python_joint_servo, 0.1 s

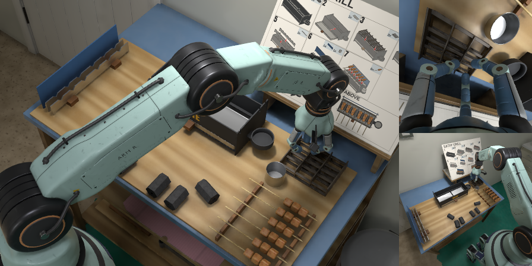R joints 24 57 59 4 57 -113, 579 -270 84, -1 1 -100, 6 100 1, 26, tips 0 -21 146, 18 10 147, -18 11 146. Torso joints 281. Base. Camera -260 -525 1242, 49 34 -80, 58 -82 0
arm.servo_j([0.424, 1.003, 1.036, 0.073, 0.994, -1.971])
arm.gripper.move(0.026)
arm.move_thumb(0.000, -0.021, 0.146)
arm.move_index(0.018, 0.010, 0.147)
arm.move_middle(-0.018, 0.011, 0.146)
torso.move(0.281)
base.move(0.000, 0.000, 0.000)

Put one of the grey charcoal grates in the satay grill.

arm.servo_j([0.428, 1.027, 1.019, 0.071, 0.979, -1.995])
arm.move_index(0.018, 0.011, 0.146)
arm.move_middle(-0.019, 0.010, 0.146)
